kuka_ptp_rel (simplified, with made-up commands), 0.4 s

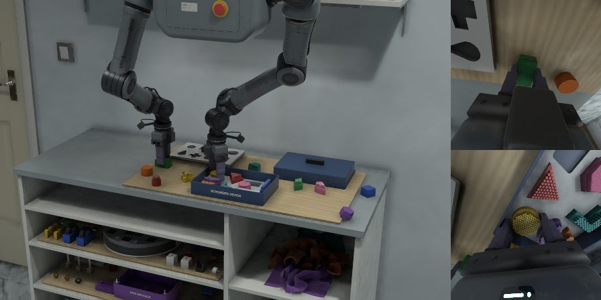R joints 33 -6 -101 56 -49 -43 7, 230 90 41, 0 1 -100, -71 -71 0, 59. L joints -15 14 5 80 -34 -63 -63, 294 341 37, 0 0 -100, -100 4 0, 35. Torso joints 750. Base. Camera -1766 -760 928, 87 36 -34, 38 -92 1

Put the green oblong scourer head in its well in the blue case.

R: PTP_REL {A1 1.48, A2 3.10, A3 3.00, A4 9.12, A5 -7.36, A6 -3.97, A7 6.16}
L: PTP_REL {A1 -3.00, A2 -3.61, A3 3.59, A4 10.10, A5 -5.82, A6 -7.44, A7 3.40}
L: GRIP(0.3)
